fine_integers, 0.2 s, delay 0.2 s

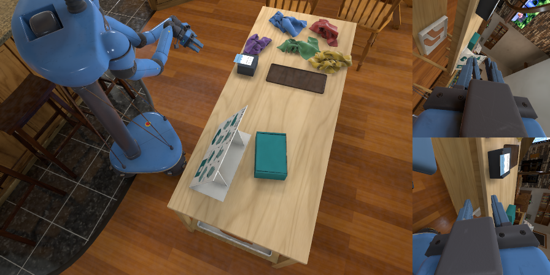R 588 74 132, 55 -61 -57, 39 -42 82, 42. L 607 186 117, 20 -97 -10, 38 -2 93, 36. Base. Camera 28 -1133 1296, 20 45 -87, 86 -50 -7
58783,7421,13151,20583,8018,4179,4180,60698,18621,11663,16036,4760,-1279,3574,0,0,0

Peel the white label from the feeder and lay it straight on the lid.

58782,7389,13155,20588,8017,4186,4180,60685,18569,11689,16043,4761,-1273,3574,2297,1533,-228
